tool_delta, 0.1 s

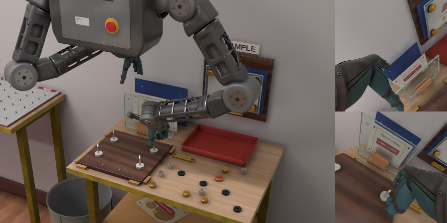R -36 967 1533, -9 99 5, 42 0 91, 22, tips 17 21 106, 17 73 108, 6 43 74, -10 40 66. L -137 766 1724, -1 100 0, -57 -1 -82, 96, tips 15 12 123, 21 -106 124, 4 -106 125, -13 -107 122. Base. Camera 1025, 1 47 88, 100 -1 0

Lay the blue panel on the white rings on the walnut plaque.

R502500492500500500501t500500500i500500500m500500500r500500500 L500500500 B500500500
